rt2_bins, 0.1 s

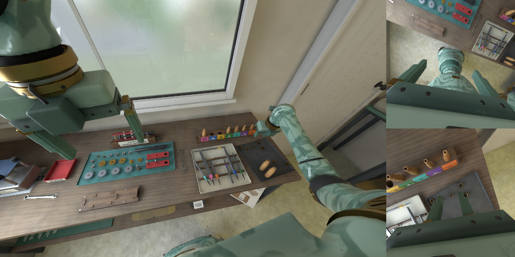R 480 -517 809, 27 -9 -96, -29 -96 1, 36. L 339 86 1156, 1 -1 -100, 0 -100 1, 110. Base. Camera 152 -25 1349, 65 -21 -73, -30 -95 0

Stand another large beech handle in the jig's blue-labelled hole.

0 112 134 130 128 131 132 172 128 128 128 128 128 128 0 128 128 128
